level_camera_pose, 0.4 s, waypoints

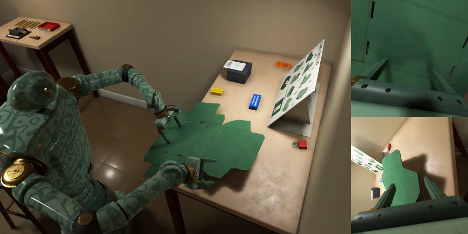R 35 880 585, 69 60 40, -19 68 -71, 75. L -123 972 887, 35 92 -18, -47 0 -88, 110. Base. Camera 983, -8 69 71, 99 12 0
R509720396569560540481568429075 L469743472535592482453500412110 B500500500

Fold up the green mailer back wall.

R512727399558566548477570432060 L469743472535592483453501412110
